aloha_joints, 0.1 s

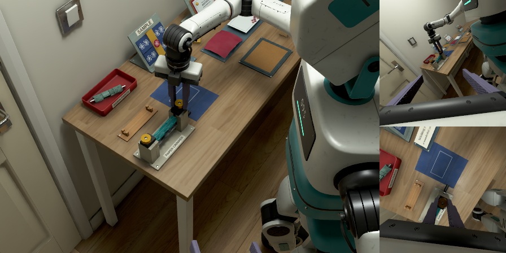R joints 70 56 -69 110 -99 98 158, 432 -265 935, 0 0 -100, -96 28 0, 27. L joints -18 44 40 123 121 -91 106, 317 251 1059, 23 -90 -37, -95 -12 -30, 128. Torso joints 389. Base. Camera 384 616 1956, 1 -61 -79, -100 -2 0
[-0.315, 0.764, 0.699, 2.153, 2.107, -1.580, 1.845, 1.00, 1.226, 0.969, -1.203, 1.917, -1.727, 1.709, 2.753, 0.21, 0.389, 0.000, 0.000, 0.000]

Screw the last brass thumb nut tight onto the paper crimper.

[-0.315, 0.764, 0.699, 2.152, 2.107, -1.581, 1.845, 1.00, 1.227, 0.963, -1.204, 1.912, -1.725, 1.714, 2.760, 0.07, 0.389, 0.000, 0.000, 0.000]
